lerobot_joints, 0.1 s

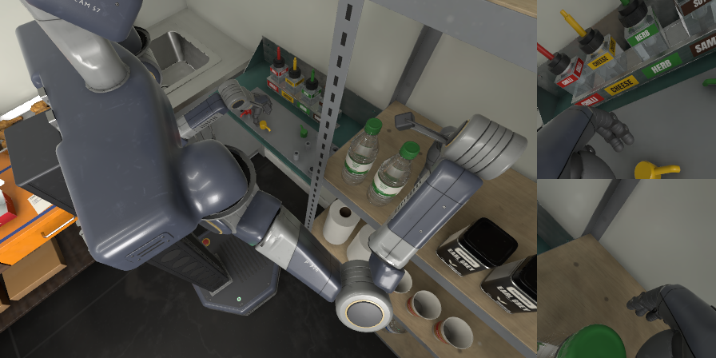R joints 63 69 -42 94 70 -99 -7, 493 -356 1230, 0 0 -100, 94 34 0, 96, tips 15 -12 123, 21 106 124, 4 106 125, -13 107 122, -28 104 102. L joints -7 -7 -8 120 -24 -83 37, 394 189 968, 0 0 -100, -90 -44 0, 53, tips 15 -13 125, 24 -81 125, 6 -81 125, -10 -40 66, -21 -39 59. Torso joints 716. Base. Camera 59 -432 1744, 23 43 -87, 82 -57 -7
{"right_j1.pos": 62.9, "right_j2.pos": 69.5, "right_j3.pos": -42.0, "right_j4.pos": 93.7, "right_j5.pos": 69.6, "right_j6.pos": -99.3, "right_j7.pos": -6.6, "right_grip.pos": 100, "right_thumb_x.pos": 14.9, "right_thumb_y.pos": -12.0, "right_thumb_z.pos": 123.1, "right_index_x.pos": 21.1, "right_index_y.pos": 105.6, "right_index_z.pos": 124.2, "right_middle_x.pos": 3.9, "right_middle_y.pos": 106.3, "right_middle_z.pos": 125.3, "right_ring_x.pos": -12.5, "right_ring_y.pos": 106.7, "right_ring_z.pos": 121.6, "right_little_x.pos": -28.1, "right_little_y.pos": 104.4, "right_little_z.pos": 102.2, "left_j1.pos": -6.7, "left_j2.pos": -7.4, "left_j3.pos": -8.1, "left_j4.pos": 120.0, "left_j5.pos": -24.3, "left_j6.pos": -83.2, "left_j7.pos": 37.2, "left_grip.pos": 56, "left_thumb_x.pos": 15.1, "left_thumb_y.pos": -12.5, "left_thumb_z.pos": 124.5, "left_index_x.pos": 24.0, "left_index_y.pos": -80.8, "left_index_z.pos": 125.4, "left_middle_x.pos": 6.5, "left_middle_y.pos": -81.0, "left_middle_z.pos": 124.9, "left_ring_x.pos": -9.8, "left_ring_y.pos": -40.1, "left_ring_z.pos": 65.6, "left_little_x.pos": -21.4, "left_little_y.pos": -39.3, "left_little_z.pos": 59.4, "t1.pos": 715.9, "forward.pos": 0.0, "left.pos": 0.0, "turn_left.pos": 0.0}

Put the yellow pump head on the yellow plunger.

{"right_j1.pos": 63.0, "right_j2.pos": 69.5, "right_j3.pos": -42.0, "right_j4.pos": 93.7, "right_j5.pos": 69.7, "right_j6.pos": -99.3, "right_j7.pos": -6.5, "right_grip.pos": 100, "right_thumb_x.pos": 14.9, "right_thumb_y.pos": -12.0, "right_thumb_z.pos": 123.1, "right_index_x.pos": 21.1, "right_index_y.pos": 105.6, "right_index_z.pos": 124.3, "right_middle_x.pos": 3.9, "right_middle_y.pos": 106.3, "right_middle_z.pos": 125.3, "right_ring_x.pos": -12.6, "right_ring_y.pos": 106.7, "right_ring_z.pos": 121.6, "right_little_x.pos": -28.1, "right_little_y.pos": 104.4, "right_little_z.pos": 102.2, "left_j1.pos": -6.7, "left_j2.pos": -7.3, "left_j3.pos": -8.0, "left_j4.pos": 120.0, "left_j5.pos": -24.3, "left_j6.pos": -83.2, "left_j7.pos": 37.0, "left_grip.pos": 54, "left_thumb_x.pos": 15.1, "left_thumb_y.pos": -14.6, "left_thumb_z.pos": 124.5, "left_index_x.pos": 24.0, "left_index_y.pos": -78.7, "left_index_z.pos": 125.4, "left_middle_x.pos": 6.5, "left_middle_y.pos": -79.0, "left_middle_z.pos": 124.9, "left_ring_x.pos": -9.9, "left_ring_y.pos": -39.8, "left_ring_z.pos": 66.1, "left_little_x.pos": -21.4, "left_little_y.pos": -39.5, "left_little_z.pos": 59.5, "t1.pos": 715.9, "forward.pos": 0.0, "left.pos": 0.0, "turn_left.pos": 0.0}
